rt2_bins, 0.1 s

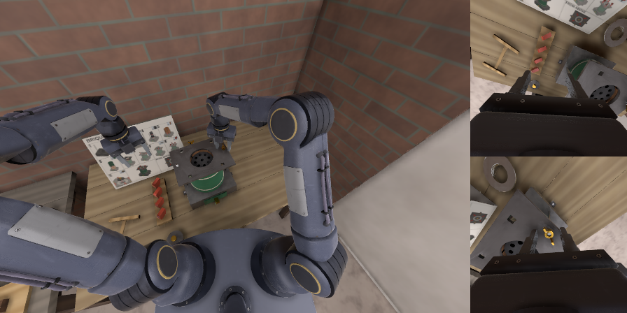R 509 20 1048, 1 0 -100, -31 -95 0, 46. L 425 346 1105, 0 0 -100, 60 -80 0, 72. Base. Camera 45 -4 1592, 60 -4 -80, -6 -100 0

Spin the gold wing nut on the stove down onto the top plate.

0 131 123 130 128 129 128 149 128 128 128 128 128 128 88 128 128 128
